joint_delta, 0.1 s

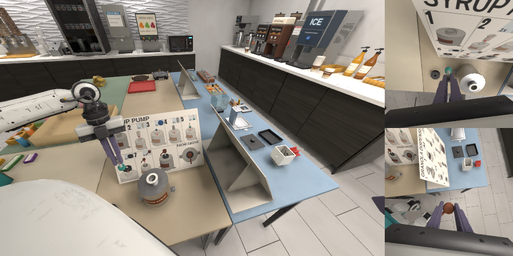R joints 125 63 -94 125 -71 89 33, 387 -217 360, 26 15 -95, 50 -87 0, 32. L joints 102 103 -101 118 -79 97 -105, 257 437 183, -15 -19 -97, 85 -53 -3, 9. Torso joints 396. Base. Head 30 40. Camera 144 42 595, 66 38 -64, 50 -87 0

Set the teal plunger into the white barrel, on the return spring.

R500501500500500500499490 L491410516551541499505492 B500500500 E500500
